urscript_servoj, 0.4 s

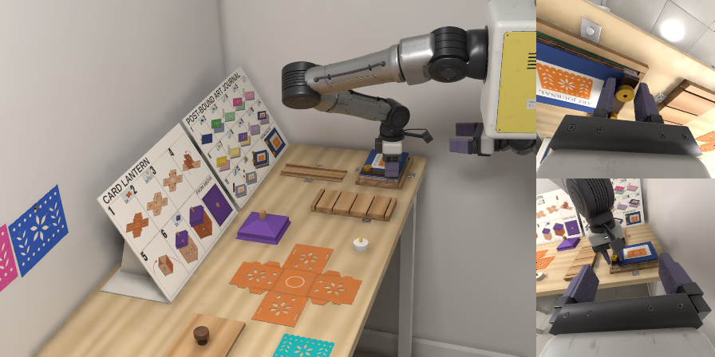R joints 12 11 -63 106 55 -19 142, 309 182 966, 21 97 -6, 98 -21 0, 94. L joints 31 75 -75 125 51 -65 -32, 290 361 871, 0 0 -100, -100 -2 0, 32. Torso joints 446. Base. Camera -1720 342 1937, 86 16 -47, 15 -99 -6
servoj([0.2139, 0.1981, -1.1074, 1.8530, 0.9587, -0.3261, 2.4768]) # right
rq_move(0) # right
servoj([0.5377, 1.3056, -1.3122, 2.1781, 0.8933, -1.1348, -0.5558]) # left
rq_move(169) # left
set_torso([0.446])
set_base([0.000, 0.000, 0.0000])

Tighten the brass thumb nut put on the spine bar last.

servoj([0.4432, 1.2970, -1.2029, 2.1766, 0.8908, -1.1587, 0.3210]) # left
set_base([0.000, 0.000, 0.0004])
